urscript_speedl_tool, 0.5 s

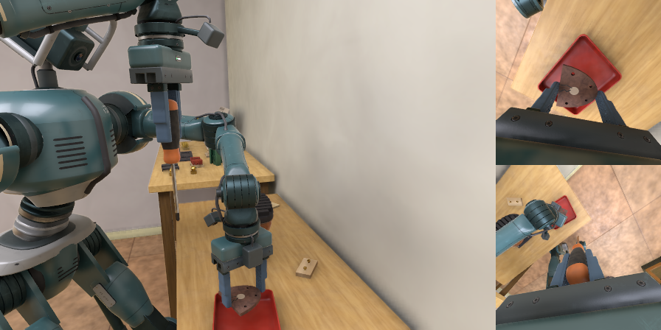R -122 62 493, 0 100 1, -20 1 -98, 27. L -21 390 563, 0 100 1, 83 0 56, 69. Base. Camera 469, -1 23 97, 100 3 0

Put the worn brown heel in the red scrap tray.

speedl(in_tool([0.000, 0.000, 0.000, 0.00, 0.00, 0.00]), a=5) # right
rq_move(255) # right
speedl(in_tool([-0.001, 0.000, 0.024, 0.00, -0.01, 0.01]), a=5) # left
rq_move(99) # left
set_base([0.000, 0.000, 0.000])
